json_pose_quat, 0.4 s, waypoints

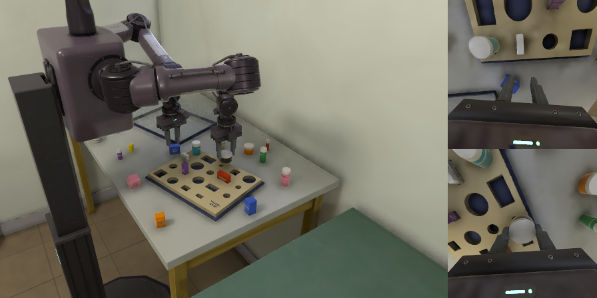R 477 -98 79, 0 0 -100, 100 -7 0, 50. L 346 90 83, 0 0 -100, -99 -12 0, 31. Base. Camera -174 -1019 771, 49 71 -51, 83 -56 2
{"right": {"position": [0.477, -0.098, 0.079], "rotation": [0.001, 0.732, 0.681, 0.001], "gripper": 0.050}, "left": {"position": [0.346, 0.090, 0.083], "rotation": [0.001, 0.747, -0.665, 0.002], "gripper": 0.031}, "base": [0.000, 0.000, 0.000]}

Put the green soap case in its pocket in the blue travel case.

{"right": {"position": [0.410, -0.057, 0.080], "rotation": [-0.001, 0.738, 0.675, -0.001], "gripper": 0.046}, "left": {"position": [0.314, 0.209, 0.079], "rotation": [0.000, 0.641, -0.767, 0.002], "gripper": 0.049}}
